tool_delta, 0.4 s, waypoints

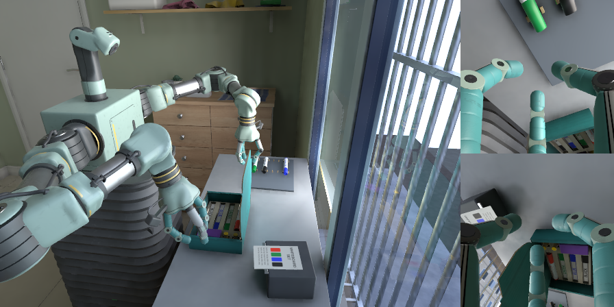R -86 468 537, 34 94 -5, -55 24 80, 39, tips 0 -28 146, 24 14 146, -24 14 146. L 56 537 1053, 0 100 0, 99 0 -17, 37, tips 0 26 147, 23 -13 146, -23 -13 147. Base. Camera 626, -1 44 90, 100 2 0

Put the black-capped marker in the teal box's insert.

R500500500500500500501t500500500i500500500m500500500 L599563521500500501500t500500500i500500500m500500500 B500500500
